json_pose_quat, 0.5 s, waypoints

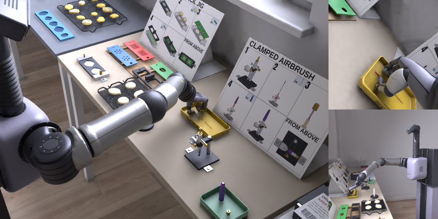R 685 -45 4, 0 0 -100, 98 -18 0, 5, tips 15 27 91, 15 52 92, 6 36 62, -8 34 56. Base. Camera -240 -892 972, 53 59 -61, 74 -68 -1
{"arm": {"position": [0.685, -0.045, 0.004], "rotation": [0.001, 0.768, 0.641, 0.000], "gripper": 0.005, "thumb": [0.015, 0.027, 0.091], "index": [0.015, 0.052, 0.092], "middle": [0.006, 0.036, 0.062], "ring": [-0.008, 0.034, 0.056]}, "base": [0.000, 0.000, 0.000]}

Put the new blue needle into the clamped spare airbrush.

{"arm": {"position": [0.670, -0.037, 0.151], "rotation": [0.001, 0.723, 0.691, 0.002], "gripper": 0.011, "thumb": [0.015, 0.023, 0.091], "index": [0.014, 0.056, 0.092], "ring": [-0.008, 0.034, 0.055]}}
